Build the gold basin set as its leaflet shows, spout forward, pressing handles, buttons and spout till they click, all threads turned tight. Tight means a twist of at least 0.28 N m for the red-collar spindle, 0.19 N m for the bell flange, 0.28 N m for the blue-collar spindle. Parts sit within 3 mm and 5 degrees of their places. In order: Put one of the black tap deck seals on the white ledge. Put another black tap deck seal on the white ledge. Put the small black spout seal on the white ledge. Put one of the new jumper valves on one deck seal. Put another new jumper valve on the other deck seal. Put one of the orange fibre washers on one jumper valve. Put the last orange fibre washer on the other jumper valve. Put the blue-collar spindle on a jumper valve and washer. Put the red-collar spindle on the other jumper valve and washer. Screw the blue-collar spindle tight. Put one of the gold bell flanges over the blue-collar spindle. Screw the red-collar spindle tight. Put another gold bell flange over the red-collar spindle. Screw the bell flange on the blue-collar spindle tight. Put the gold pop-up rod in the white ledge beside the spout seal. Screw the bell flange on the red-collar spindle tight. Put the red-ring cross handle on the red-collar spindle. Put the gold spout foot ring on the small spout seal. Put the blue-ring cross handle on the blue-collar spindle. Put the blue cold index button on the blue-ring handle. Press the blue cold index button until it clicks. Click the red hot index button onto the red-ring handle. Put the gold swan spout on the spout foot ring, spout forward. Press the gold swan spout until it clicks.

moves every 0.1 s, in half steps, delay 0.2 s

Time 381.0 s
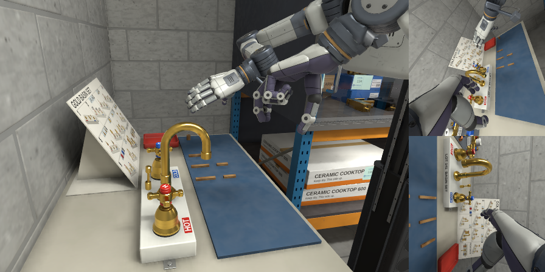C520 R503550454447571547432497427096t515470613i521623613m504624614r487624610l471618591e546505532 L535534366484598492571506430061t515491624i523416626m506415625r490460566l479461559e614516298

done
